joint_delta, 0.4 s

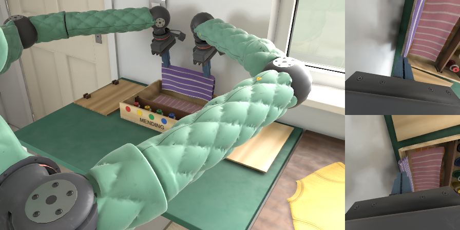R joints 103 24 -97 78 -91 81 -35, 956 -49 165, 26 0 -97, -97 0 -26, 2. L joints 100 33 -94 82 86 -83 -41, 958 143 165, 26 0 -97, -97 0 -26, 2. Torso joints 490. Base. Camera -142 -595 671, 73 47 -50, 54 -84 0

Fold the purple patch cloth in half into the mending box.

R488502495504490487504500 L487501496504490513504501 B500500500
